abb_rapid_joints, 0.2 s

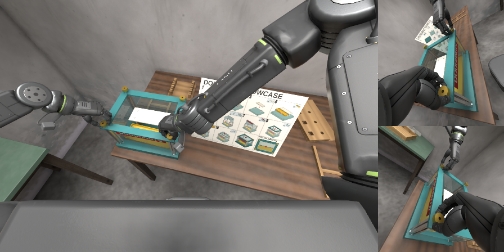R joints 116 7 -132 125 33 -32 98, 361 72 206, -1 0 -100, 52 85 0, 17, tips 12 24 104, 19 53 105, 5 54 105, -9 36 47, -18 35 43. L joints 57 86 -72 109 113 -52 -56, 418 334 204, 0 1 -100, -40 92 1, 16, tips 15 -24 104, 21 -55 106, 5 -52 104, -8 -35 47, -18 -35 43. Torso joints 792. Base. Head 0 58. Camera 122 2 667, 52 0 -85, 0 -100 0
T_ROB_R: MoveAbsJ [116.4,6.5,-132.2,125.4,33.4,-31.6,97.5], vmax, fine, tool0;
T_ROB_R: g_MoveTo 17.2;
T_ROB_R: Set_thumb [12.2,23.5,104.3];
T_ROB_R: Set_index [19.3,52.8,105.2];
T_ROB_R: Set_middle [5.3,53.8,104.9];
T_ROB_R: Set_ring [-8.8,35.6,47.1];
T_ROB_R: Set_little [-18.2,34.7,42.7];
T_ROB_L: MoveAbsJ [57.4,85.6,-72.0,109.1,113.3,-52.5,-56.3], vmax, fine, tool0;
T_ROB_L: g_MoveTo 16.3;
T_ROB_L: Set_thumb [14.9,-24.2,104.3];
T_ROB_L: Set_index [20.9,-54.6,105.6];
T_ROB_L: Set_middle [4.8,-51.6,104.3];
T_ROB_L: Set_ring [-8.0,-35.2,47.3];
T_ROB_L: Set_little [-18.2,-35.5,42.9];
Set_torso [791.7];
Set_base [0.0,0.0,0.0];
Set_head [0.0,58.3];

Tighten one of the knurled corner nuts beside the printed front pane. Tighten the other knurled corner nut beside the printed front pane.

T_ROB_R: MoveAbsJ [109.0,7.5,-124.1,127.7,40.1,-54.2,104.9], vmax, fine, tool0;
T_ROB_R: g_MoveTo 2.3;
T_ROB_R: Set_thumb [16.6,49.3,94.2];
T_ROB_R: Set_index [17.5,39.1,100.2];
T_ROB_R: Set_middle [4.7,42.7,100.4];
T_ROB_R: Set_ring [-9.1,35.8,46.8];
T_ROB_R: Set_little [-17.9,34.7,42.7];
T_ROB_L: MoveAbsJ [64.9,79.6,-77.6,101.1,119.9,-67.0,-77.7], vmax, fine, tool0;
T_ROB_L: g_MoveTo 0.9;
T_ROB_L: Set_thumb [11.5,-49.7,93.8];
T_ROB_L: Set_index [17.5,-38.4,99.6];
T_ROB_L: Set_middle [4.8,-43.6,100.6];
T_ROB_L: Set_ring [-9.0,-36.2,46.3];
T_ROB_L: Set_little [-17.9,-35.1,42.9];
Set_base [0.0,-0.1,0.0];
